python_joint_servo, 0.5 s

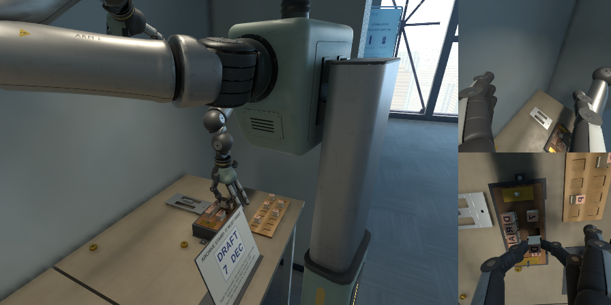R joints 79 11 -116 116 -69 -22 3, 312 -26 898, 0 0 -100, -98 -19 0, 15, tips 0 -17 145, 23 85 142, 0 15 146, -23 85 143. L joints 100 68 -49 136 -66 4 -141, 491 137 1457, 67 -60 -43, -67 -74 -1, 126, tips 0 76 145, 23 -74 147, 0 -74 147, -23 -74 147. Torso joints 873. Base. Camera -237 598 1423, 59 -71 -37, -77 -63 -3
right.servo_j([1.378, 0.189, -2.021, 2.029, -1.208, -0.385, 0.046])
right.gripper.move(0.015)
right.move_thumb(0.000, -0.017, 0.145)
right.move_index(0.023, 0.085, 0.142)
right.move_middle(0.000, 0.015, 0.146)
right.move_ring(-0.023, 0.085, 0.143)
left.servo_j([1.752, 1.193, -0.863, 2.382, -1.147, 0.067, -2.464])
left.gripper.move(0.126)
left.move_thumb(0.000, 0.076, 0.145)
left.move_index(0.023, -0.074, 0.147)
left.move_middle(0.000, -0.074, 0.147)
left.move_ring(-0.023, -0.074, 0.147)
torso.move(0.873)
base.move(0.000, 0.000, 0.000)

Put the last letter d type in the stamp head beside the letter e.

right.servo_j([1.373, 0.191, -2.025, 2.023, -1.201, -0.391, 0.037])
right.gripper.move(0.000)
right.move_thumb(0.000, -0.008, 0.140)
right.move_index(0.023, 0.082, 0.144)
right.move_middle(0.000, 0.000, 0.140)
right.move_ring(-0.023, 0.090, 0.140)
left.servo_j([1.751, 1.194, -0.863, 2.382, -1.146, 0.068, -2.465])
